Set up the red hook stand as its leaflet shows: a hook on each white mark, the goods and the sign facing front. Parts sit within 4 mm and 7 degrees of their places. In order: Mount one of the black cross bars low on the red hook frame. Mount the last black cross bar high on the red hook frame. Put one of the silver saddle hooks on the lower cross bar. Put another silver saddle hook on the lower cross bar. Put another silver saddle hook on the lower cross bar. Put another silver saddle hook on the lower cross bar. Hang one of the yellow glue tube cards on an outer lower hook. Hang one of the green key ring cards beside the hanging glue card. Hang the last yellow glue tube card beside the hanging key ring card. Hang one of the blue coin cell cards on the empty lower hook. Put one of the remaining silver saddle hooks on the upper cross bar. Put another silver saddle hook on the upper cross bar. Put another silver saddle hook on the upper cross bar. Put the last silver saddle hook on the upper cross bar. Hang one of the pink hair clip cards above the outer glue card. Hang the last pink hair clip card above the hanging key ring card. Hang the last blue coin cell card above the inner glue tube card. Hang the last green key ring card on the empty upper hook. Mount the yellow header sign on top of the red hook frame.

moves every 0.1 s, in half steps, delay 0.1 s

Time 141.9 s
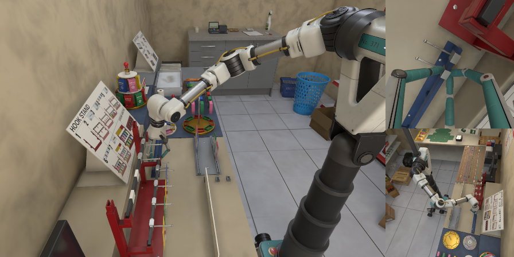C533 R453673449483599499402483494008t500480699i504503700m495503700e544570488

Rt500519493
R504496499t500519494m523486488
R504492499
R504478497i477486487
R506460497
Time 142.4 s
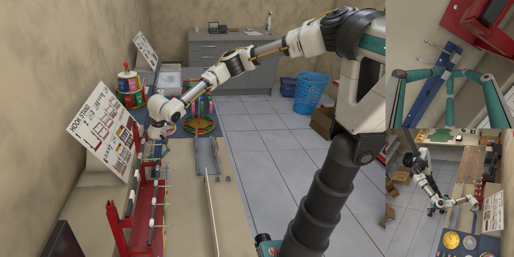C533 R454673449483599499402483494006t500482698i504503699m496503699e544570488

R507444495
R513434492
R531426477e509468533
R551418464
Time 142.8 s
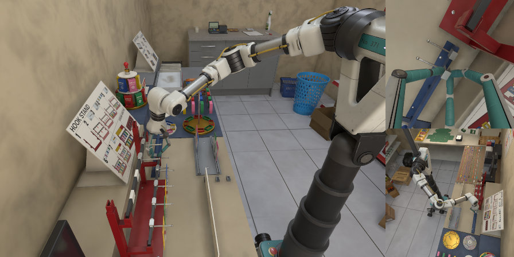C533 R455664448483598499402482494006t500482698i503503699m496503699e545567492

R570408452
R581400446
R585396441
R582394438
